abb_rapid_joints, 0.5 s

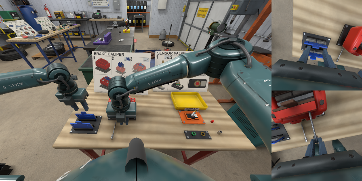R joints 100 4 -106 105 -84 73 -80, 331 55 1012, 1 0 -100, -1 -100 0, 13. L joints 96 64 -103 116 -90 83 -130, 402 281 1020, -1 0 -100, -1 -100 0, 42. Torso joints 479. Base. Camera 112 0 1413, 74 0 -68, 1 -100 0
T_ROB_R: MoveAbsJ [100.3,4.1,-105.6,105.5,-84.0,73.3,-80.4], vmax, fine, tool0;
T_ROB_R: g_MoveTo 13.4;
T_ROB_L: MoveAbsJ [96.3,64.4,-102.7,115.6,-90.2,82.7,-129.5], vmax, fine, tool0;
T_ROB_L: g_MoveTo 42.3;
Set_torso [479.3];
Set_base [0.0,0.0,0.0];

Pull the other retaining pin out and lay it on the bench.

T_ROB_R: MoveAbsJ [101.5,2.7,-105.4,111.0,-84.2,72.4,-73.8], vmax, fine, tool0;
T_ROB_R: g_MoveTo 0.3;
T_ROB_L: MoveAbsJ [96.4,64.3,-102.7,115.6,-90.1,82.9,-129.5], vmax, fine, tool0;
Set_torso [477.5];
